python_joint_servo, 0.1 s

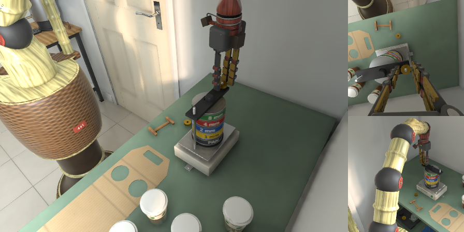R joints -23 34 19 64 0 63 37, 695 280 256, -1 0 -100, 24 97 0, 38. Torso joints 248. Base. Camera 943 -265 675, -47 56 -69, 81 59 -7
arm.servo_j([-0.397, 0.589, 0.328, 1.120, 0.002, 1.103, 0.638])
arm.gripper.move(0.038)
torso.move(0.248)
base.move(0.000, 0.000, 0.000)

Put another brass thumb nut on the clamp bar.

arm.servo_j([-0.397, 0.591, 0.328, 1.118, -0.003, 1.106, 0.188])
